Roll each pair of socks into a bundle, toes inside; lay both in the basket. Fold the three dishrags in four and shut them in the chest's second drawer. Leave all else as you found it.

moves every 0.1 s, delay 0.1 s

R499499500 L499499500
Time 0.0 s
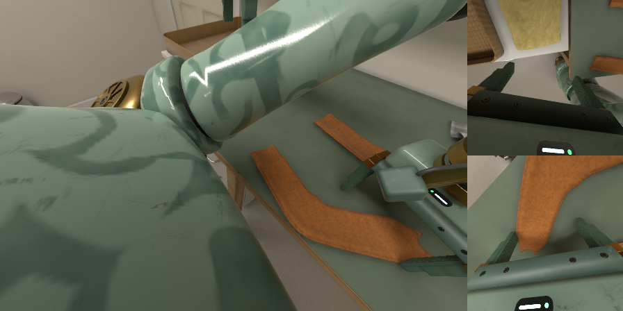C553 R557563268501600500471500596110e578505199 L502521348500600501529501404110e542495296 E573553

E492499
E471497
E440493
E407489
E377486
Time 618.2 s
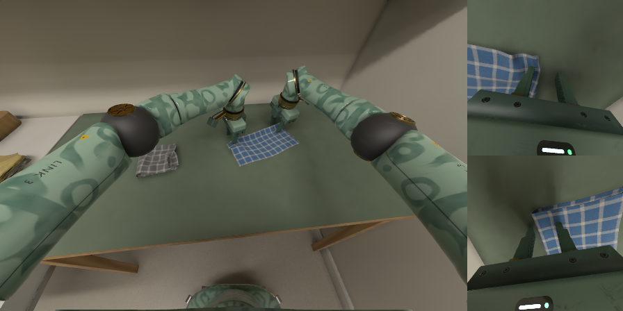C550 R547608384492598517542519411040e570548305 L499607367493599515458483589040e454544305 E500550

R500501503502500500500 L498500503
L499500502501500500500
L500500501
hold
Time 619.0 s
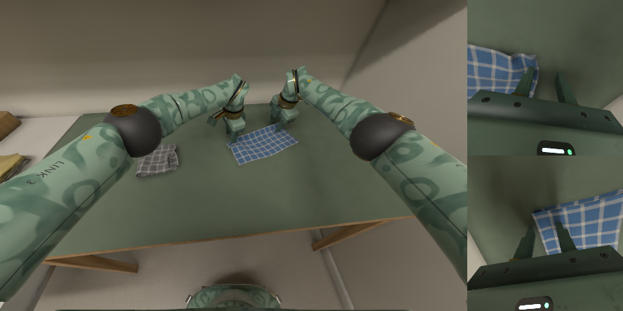C550 R547608385492598519542520411040e570548305 L499607368493598516458483589040e456544305 E500550

R500490500 L500489500
R501486500 L500486500
R500486499500500500500 L501487498500499499500
R500488497499500500500 L506489492500494496500
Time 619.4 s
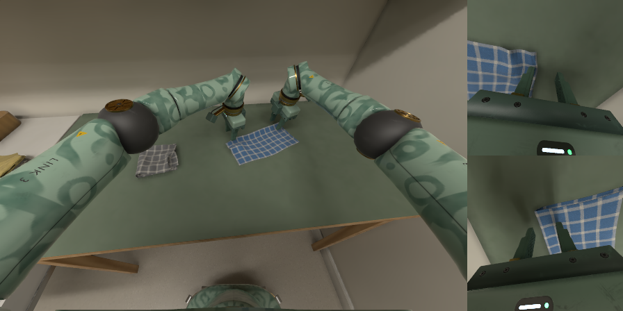C550 R547604385492598519541521411040e571547305 L498603368493598516458482589040e455542305 E500550

R499492496497500501500 L511492486500489492503
R499493496496501501500 L513493482501486491500
R499493495496501500500 L513493482501485490504
R499492495497501500500 L513493482500485490500
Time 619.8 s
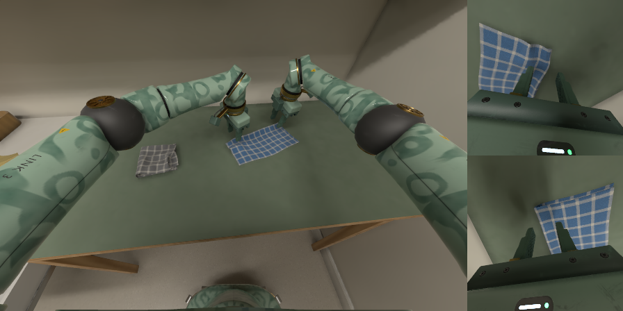C550 R547601383491598515541517410040e570544305 L503599363501599517443487581045e448541306 E500550

R500493495497501500500 L514493482500485490500
R500493495496501500500 L514493482500485490500
R500493495496501501500 L513493482500485489503
R499493495497501501500 L513493483500486490500
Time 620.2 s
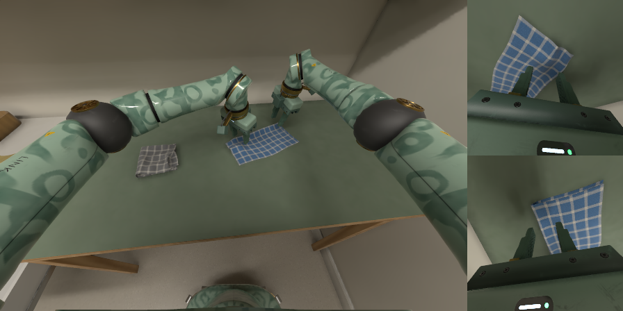C550 R547598382491599510539513409040e569542306 L509597355512598519425497566048e441543306 E500550

R499493495497500500497 L514493483500486490500
R500493495496500500497 L514493483500485490500
R499493495496501500500 L511494484500485490503
R497495490497502500500 L501496489499487488500
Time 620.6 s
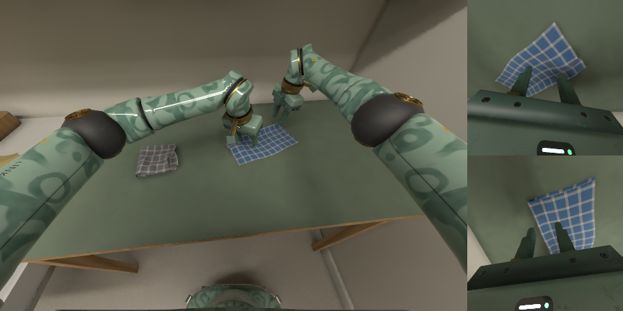C550 R547595380490599505538508408037e566540306 L514594348522595523413509549051e436547306 E500550

R496498484498503501500 L491497495498489487500
R496500481498503501500 L485498499498489486500
R495499480498503501500 L485498500497489486504
R494499480497503501500 L484498499497490486500e474524486
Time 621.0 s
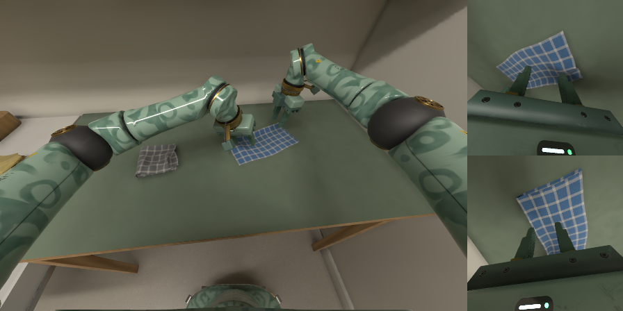C550 R545595374489599502535506406037e574540305 L511593346536590525410527533055e426554303 E500550

R494499480497503501500 L484498499498490486500
R494499480498503501500 L484499500498490486500
R495499481498503501500 L485498500497489485503
R495499481497503501500 L485498500497489485500
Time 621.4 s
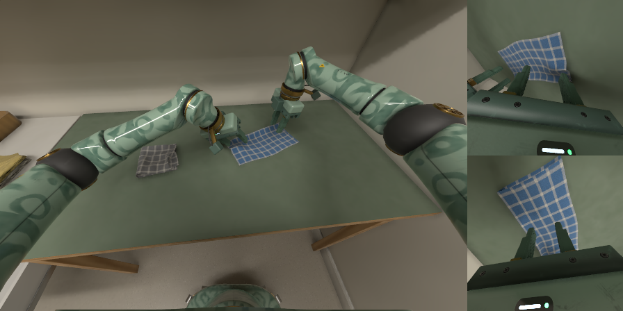C550 R542595366488599500530504405037e582542303 L504592347550582528413547519058e416563297 E500550

R494499481497503501500 L484497500498490486500
R494499480498503501500 L484497500498490486500
R495499482498503501500 L485497499498490487500
R497499489 L491499499498494492500
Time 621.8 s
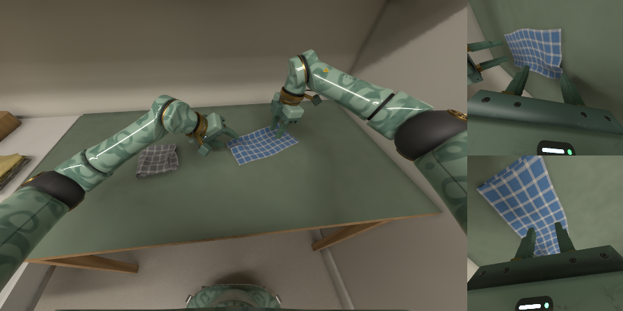C550 R540595358487599498526501403037e588544301 L498591347562571534424564504058e407572289 E500550

L497500500499498497500
R500500499 L500500500
hold
R500499499 B500500501
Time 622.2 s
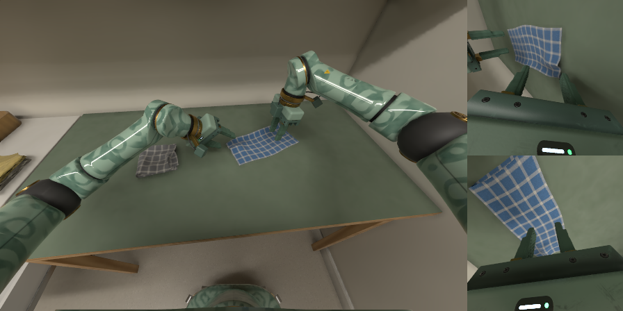C550 R539595357487599497525500403037e589545300 L496591347564568535427568500058e405575286 E500550

B503500507
B507500519
B512500531
B515501540
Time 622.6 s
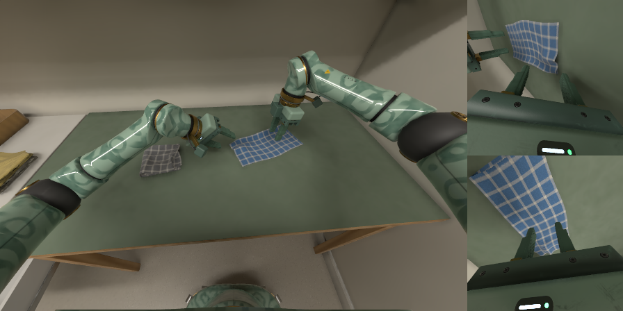C550 R539594357486599497525500403037e590545299 L496591347564569535427568501058e405575286 E500550

B516501543
B515500541
B512500533
B508500520
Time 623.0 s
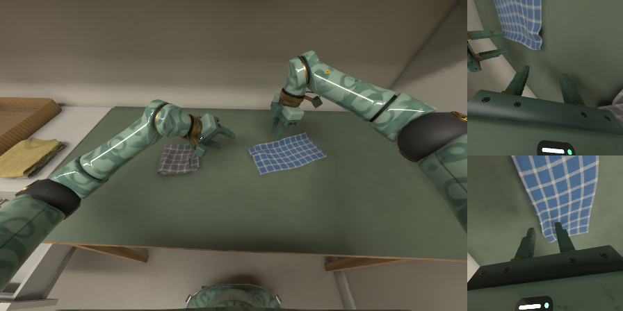C550 R539595357487599497525500403037e591545298 L496591347564568535427568500058e406574286 E500550

hold
hold
hold
hold
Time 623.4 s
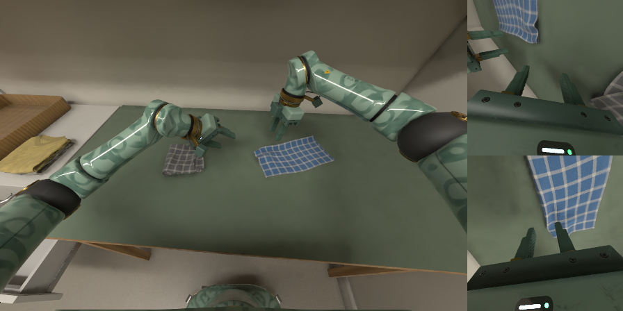C550 R539594357487599497525500403037e589545301 L496591347564568535427568501058e404575286 E500550

hold
R498508498
R495516496
R493521495
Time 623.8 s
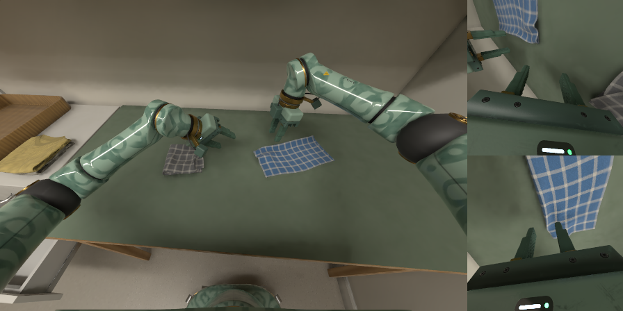C550 R539597356487599497525500403037e589545300 L496591347564568535427568501058e405575286 E500550

R494520495
R497516497
R499510498
R500508499
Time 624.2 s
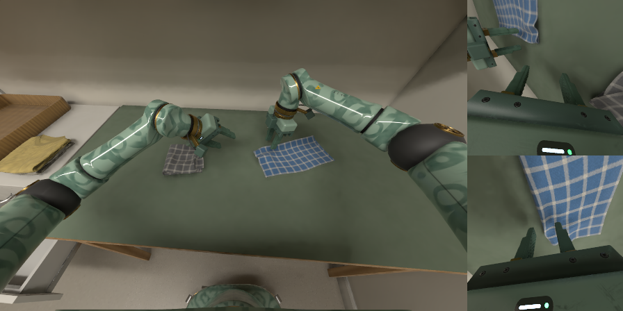C550 R537605355487599497525500403037e588550300 L496591347564568535427568501058e405575286 E500550

R500508500
R500508500
R500507499
R500504499
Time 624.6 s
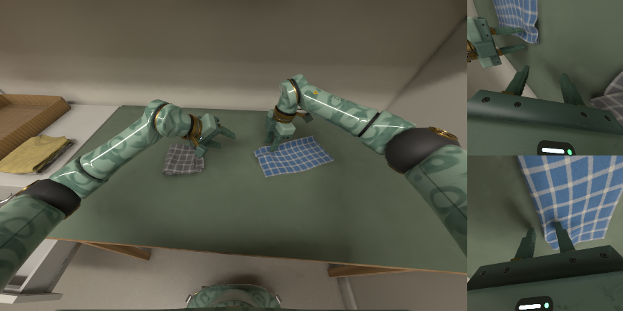C550 R537608355487599497525500403037e588552299 L496591347564568535427568501058e405575286 E500550

hold
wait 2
R500500500
R500502500
R499503499
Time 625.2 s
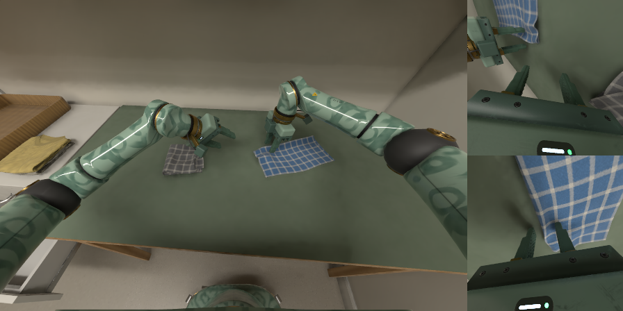C550 R537609355487599497525500403037e588553299 L496591347564568535427568501058e405575286 E500550

R499502499
R499502499
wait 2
R499502499500500500494
hold
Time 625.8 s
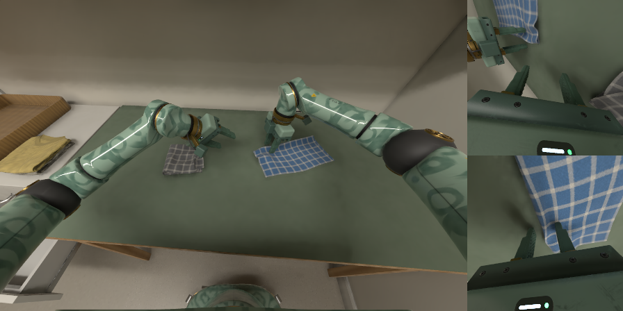C550 R537610355487599497525500403037e588553299 L496591347564568535427568501058e405575286 E500550

R500502500
R500502500500500501500
R500502500500500501496
hold
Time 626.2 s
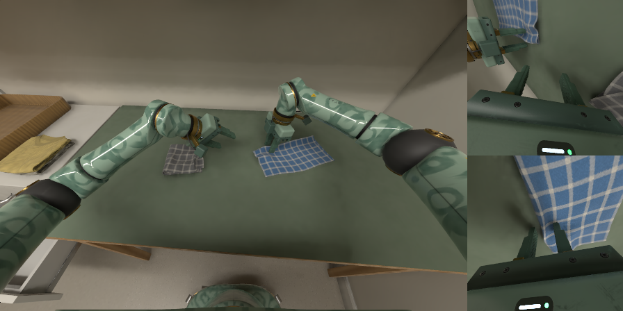C550 R537610355487599496525500403031e588553299 L496591347564568535427568501058e405575286 E500550

R500502500501500500495
hold
R500502500500500500495
hold
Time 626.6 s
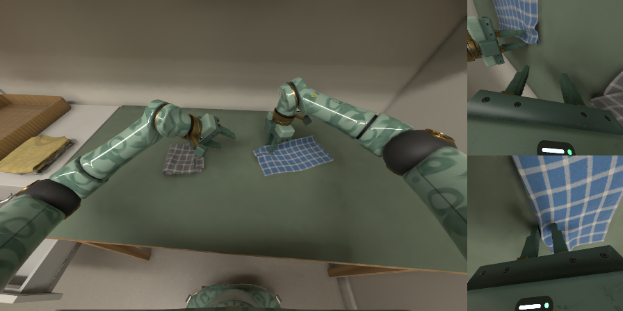C550 R537610355487599497525500403023e588553299 L496591347564568535427568501058e405575286 E500550

R499502501500500500494
hold
R500502500501500500497
hold
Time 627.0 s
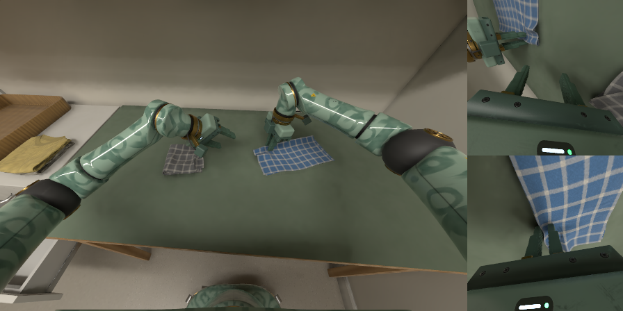C550 R536610355487599496525499403013e587553300 L496591347564568535427568501058e405575286 E500550

R500502500500500500497
hold
hold
hold
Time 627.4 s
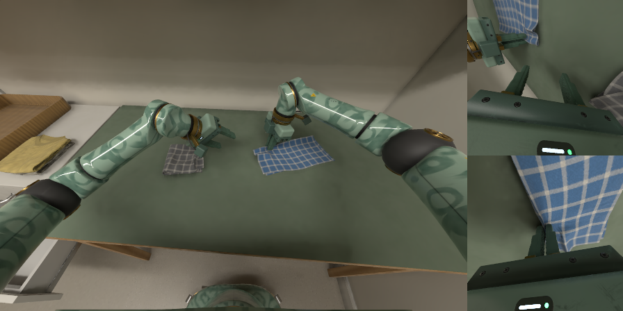C550 R536610355487599496525500403005e587553300 L496591347564568535427568501058e405575286 E500550

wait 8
R500503499
hold
hold
R500502500
hold
hold
hold
hold
hold
hold
R500503499
hold
R500502499
hold
hold
hold
hold
hold
hold
hold
R500503499
hold
hold
R500502499
hold
hold
hold
hold
hold
hold
R500503499
hold
hold
R500502499
hold
hold
hold
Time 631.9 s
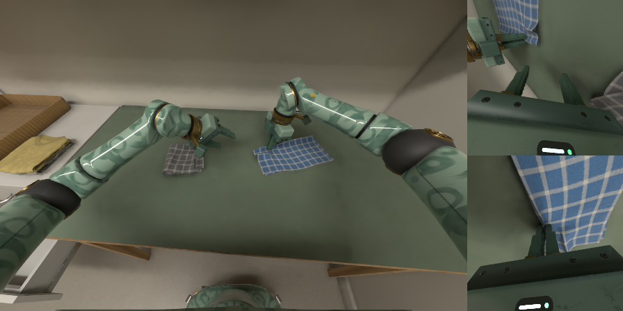C550 R536610355487599496525500403005e587553300 L496591347564568535427568501058e405575286 E500550

hold
hold
hold
R500503499
hold
R500502499
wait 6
R500501499
hold
R500499500 L500500500500500500503
R501497500 L502500502501501500500
R501494500501500501495 L505501504503503499500
R501492500 L506502504503504499500
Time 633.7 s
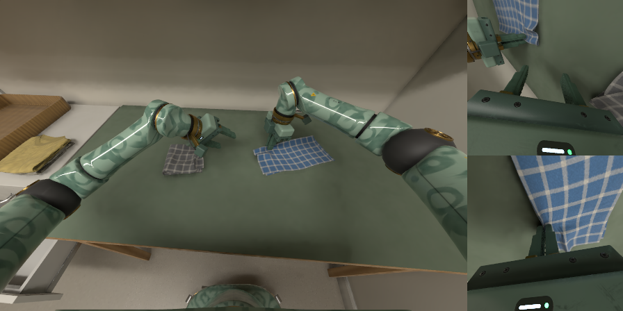C550 R536609355487599496525499403004e587553300 L496591347564568535427568501061e405575286 E500550

R500491501 L506502504503503499500
R500491501 L506502505503503500500
R501492501 L506502505503503500504
R501495500 L504501503
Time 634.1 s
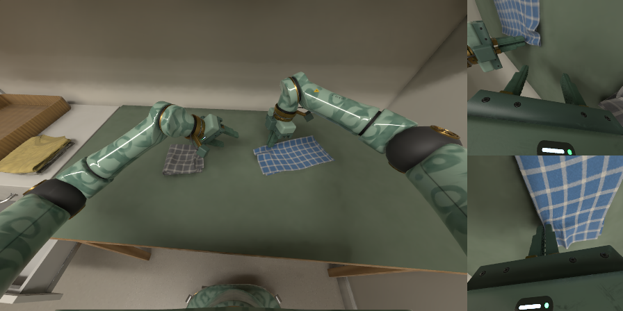C550 R537606355486599497525501403004e588551300 L499592349566566535428569508061e407575286 E500550

L502500500501501499500
hold
hold
R502499499499500496523
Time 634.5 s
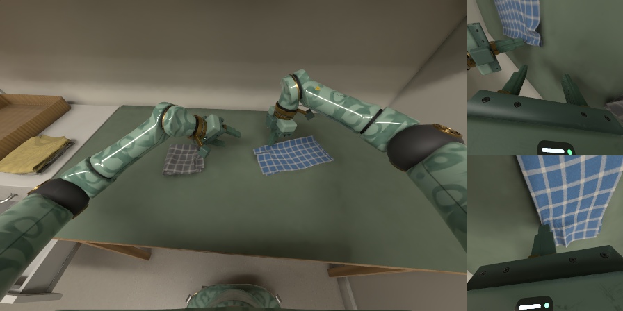C550 R537605355486599497525501403000e588551300 L500593350568565534428569511065e408576287 E500550

R503498498499500491540
R503498498499500489540
R503499498498500490512
R503502499498500493500
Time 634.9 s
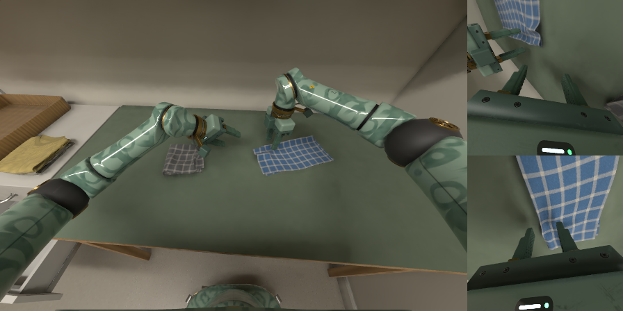C550 R538604355496600496525497403043e585548301 L500593350568565535428569511065e408576287 E500550

R501505499
R500507499
R500507499
R500506500
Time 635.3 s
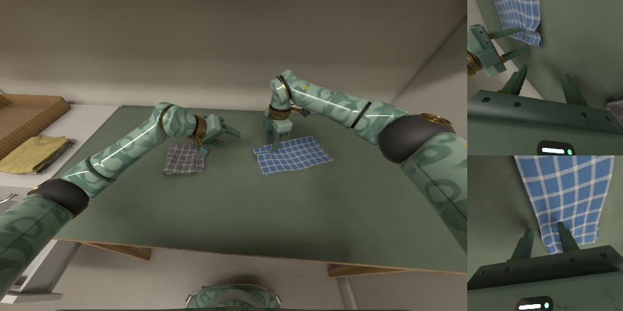C550 R538606355502600494524493403046e583547302 L500593350568565535428569511065e408576287 E500550

R500506500
hold
R500501499
hold
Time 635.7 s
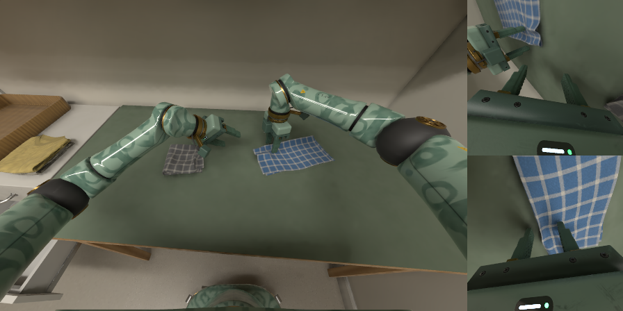C550 R539609355502600494524493403046e582549302 L500593350568565535428569511065e408576287 E500550

hold
hold
R500501499
R500502499
R500502500
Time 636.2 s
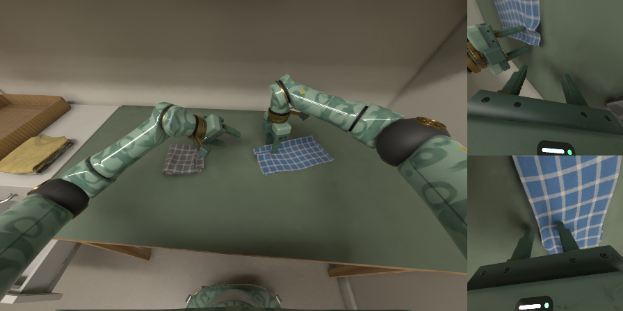C550 R539609355502600494524494403046e582549302 L500593350568565535428569511065e408576287 E500550

R500502500
R500502499
R500502499
hold
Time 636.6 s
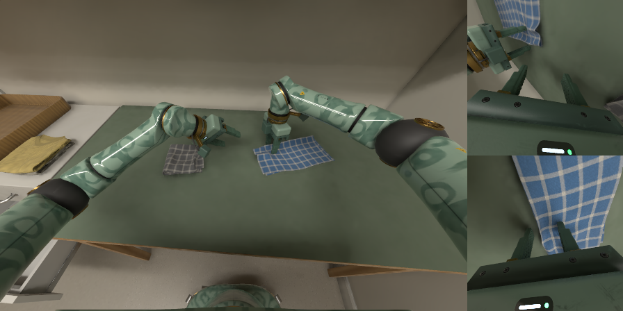C550 R539610355502600494524494403046e582549302 L500593350568565535428569511065e408576287 E500550

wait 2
R500502499500500500496
R500502498
hold
R500502498
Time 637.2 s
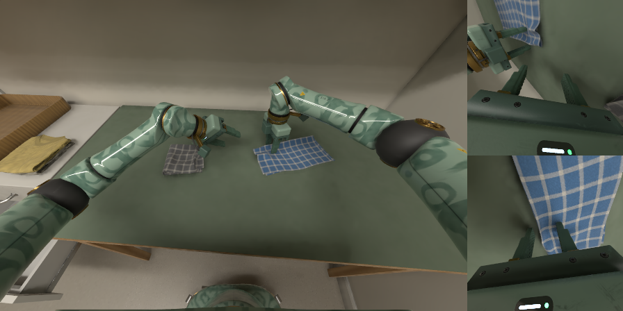C550 R538610355502600495524495403042e583550302 L500593350568565535428569511065e408576287 E500550

R500502498499500500494
R500502497
R501502496499500500495
hold
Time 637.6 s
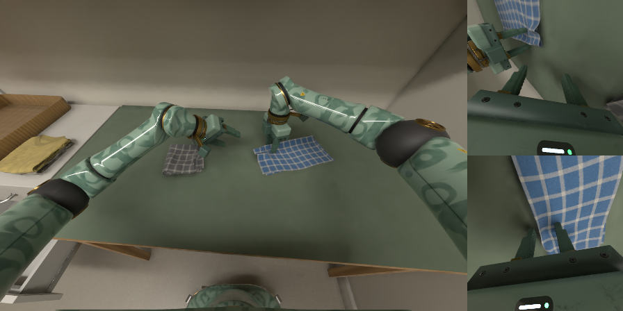C550 R539610355502600495525495403036e583550302 L500593350568565535428569511065e408576287 E500550

R501502496499500500494
R501502495
R501502496499500500494
R501502496
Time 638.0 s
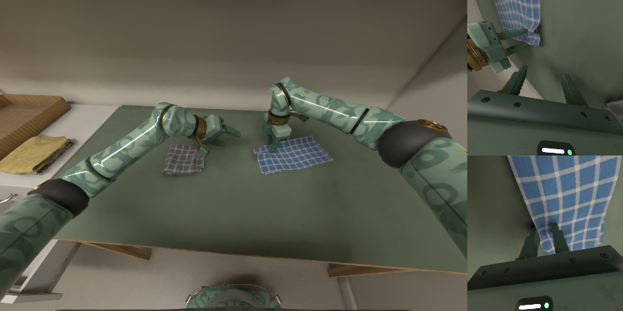C550 R539610354502600495525495403026e584550301 L500593350568565535428569511065e408576287 E500550

R501502497499500500494
R501502496
R502502496499500500494
R502502496
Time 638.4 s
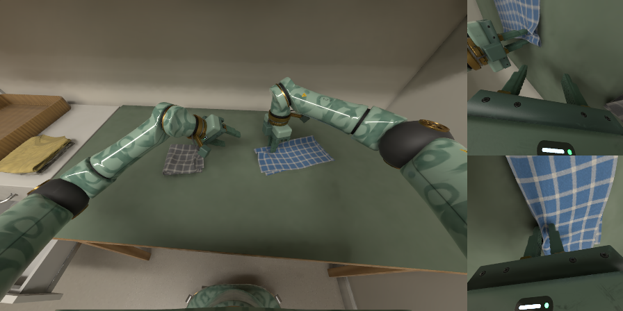C550 R539610353502600495525494403015e584550301 L500593350568565535428569511065e408576287 E500550

R502502496500500500497
R501502496
R501502497500501500495
R502502497
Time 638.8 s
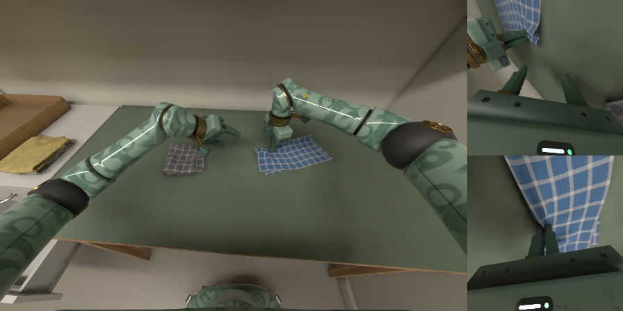C550 R539610352501600495525495403005e586550301 L500593350568565535428569511065e408576287 E500550

R502502497499500500500
hold
hold
R501503498
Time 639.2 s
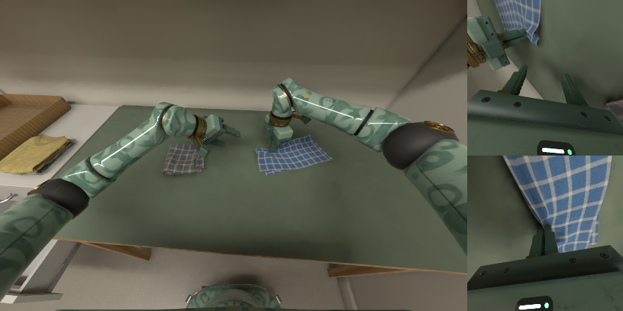C550 R539610352501600495525494403003e586550301 L500593350568565535428569511065e408576287 E500550

hold
hold
R501502498
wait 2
R501501498 L500499499500500500509
R501500498
hold
R501498499 L501500500
R501495500501500500500 L502500501501501500500
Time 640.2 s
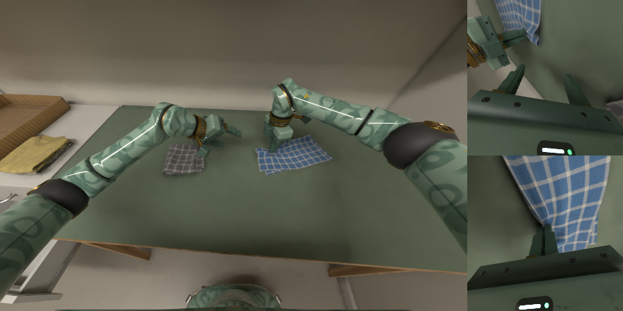C550 R539610351501600494525494403003e586550301 L500593350568565535428569511074e408576287 E500550

R500493502502500501500 L504501503502502500500
R500492503502501502500 L504501503502502500500
R500492503502501503500 L504502503502502500500
R500492503502500503500 L504502503503503499500
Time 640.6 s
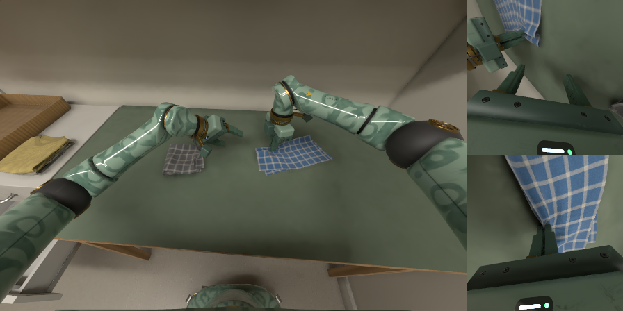C550 R539608352500600496524496403003e587549300 L501593351569564534429569514074e409576287 E500550

R499492503502500502500 L505501503503503499500
R498490504501501502500 L506501504503503499500
R498487506500502503500 L507502506504504500500
R498486506500502503500 L508503507505505499500
